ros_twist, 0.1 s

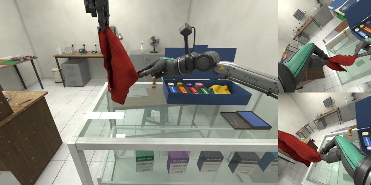R 592 -13 209, 1 90 -44, 100 -1 0, 0, tips 15 34 125, 24 47 125, 6 47 124, -10 43 56, -22 42 51. L 585 114 368, 0 0 -100, -100 1 0, 0, tips 15 -40 125, 24 -50 126, 6 -49 125, -10 -43 56, -22 -41 51. Base. Head 0 23. Camera 129 0 367, 89 0 -46, 0 -100 0

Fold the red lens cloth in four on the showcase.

right_twist: {linear: {x: -0.032, y: 0.044, z: -0.041}, angular: {x: 0.29, y: -0.01, z: -0.02}}
right_gripper: {position: 0.000}
right_thumb: {thumb_x: 0.000, thumb_y: 0.000, thumb_z: 0.000}
right_index: {index_x: 0.000, index_y: 0.000, index_z: 0.000}
right_middle: {middle_x: 0.000, middle_y: 0.000, middle_z: 0.000}
right_ring: {ring_x: 0.000, ring_y: 0.000, ring_z: 0.000}
right_little: {little_x: 0.000, little_y: 0.000, little_z: 0.000}
left_twist: {linear: {x: -0.035, y: -0.052, z: 0.024}, angular: {x: 0.19, y: 0.00, z: 0.02}}
left_gripper: {position: 0.000}
left_thumb: {thumb_x: 0.000, thumb_y: 0.000, thumb_z: 0.000}
left_index: {index_x: 0.000, index_y: 0.000, index_z: 0.000}
left_middle: {middle_x: 0.000, middle_y: 0.000, middle_z: 0.000}
left_ring: {ring_x: 0.000, ring_y: 0.000, ring_z: 0.000}
left_little: {little_x: 0.000, little_y: 0.000, little_z: 0.000}
cmd_vel: {linear: {x: 0.000, y: 0.000}, angular: {z: 0.00}}
head: {pan: 0.00, tilt: 0.00}
